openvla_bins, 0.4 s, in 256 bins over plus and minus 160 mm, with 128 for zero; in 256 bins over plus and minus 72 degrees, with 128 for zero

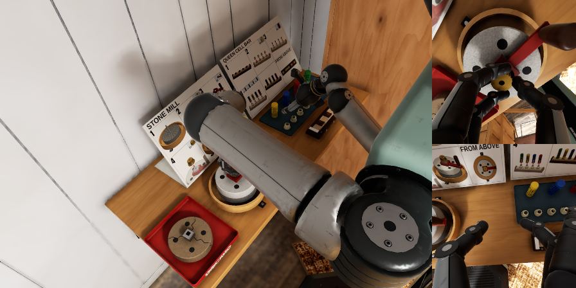R 269 -140 1172, -34 25 91, 66 -62 42, 48, tips 0 -34 145, 23 96 135, 0 32 147, -23 102 129. L 68 84 1135, 13 65 75, 99 -8 -11, 28, tips 0 20 145, 23 1 143, 0 -26 148, -23 3 143. Base. Camera 1038, -13 -66 -74

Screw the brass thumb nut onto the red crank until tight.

128 128 128 128 128 128 98 128 128 128 128 128 128 128 128 128 128 128 128 127 128 128 123 105 101 70 128 132 129 128 123 129 128 124 128 128 122 129 128 128 128
